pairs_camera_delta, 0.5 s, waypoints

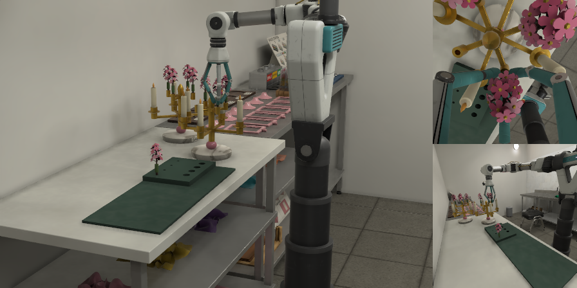R 6 -161 2507, 0 97 25, 90 11 -42, 15, tips 0 -15 199, 11 7 199, -12 6 199. Base. Camera 728, 0 -97 -26

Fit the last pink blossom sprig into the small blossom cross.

position x=+0 y=+1 z=+1 grip=+41 thumb thumb_x=+0 thumb_y=-19 thumb_z=+0 index index_x=+19 index_y=+10 index_z=+0 middle middle_x=-17 middle_y=+11 middle_z=+0 | base forward=+0 left=+1 turn_left=+0.0
